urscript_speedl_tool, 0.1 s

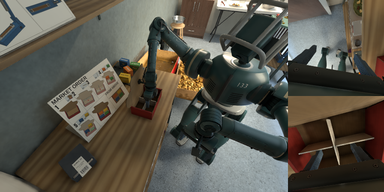R 34 707 601, 0 100 2, 35 -2 94, 82. L 207 585 240, 0 100 0, -70 0 71, 110. Base. Camera 752, 0 74 67, 100 1 0

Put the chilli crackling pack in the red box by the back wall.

speedl(in_tool([0.000, 0.000, 0.000, 0.00, 0.00, 0.00]), a=5) # right
rq_move(50) # right
speedl(in_tool([0.000, 0.000, 0.000, 0.00, 0.00, 0.00]), a=5) # left
rq_move(0) # left
set_base([0.000, 0.000, 0.00])
